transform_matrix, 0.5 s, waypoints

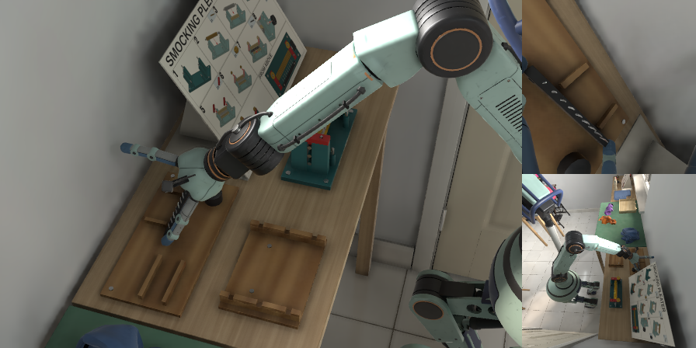R 652 149 51, 73 -1 -68, 32 -88 35, 142, tips 0 -95 140, 97 56 127, -65 38 147. Base. Camera 171 927 1051, 24 -64 -73, -95 -31 -4
matrix: 0.602 0.319 0.732 0.652 0.475 -0.880 -0.007 0.149 0.642 0.352 -0.681 0.051; gripper: 0.142; thumb: 0.000 -0.095 0.140; index: 0.097 0.056 0.127; middle: -0.065 0.038 0.147
base: 0.000 0.000 0.000

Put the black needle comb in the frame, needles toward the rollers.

matrix: 0.605 0.320 0.729 0.651 0.476 -0.880 -0.009 0.149 0.638 0.352 -0.684 0.063; thumb: 0.000 -0.094 0.140; middle: -0.064 0.036 0.147
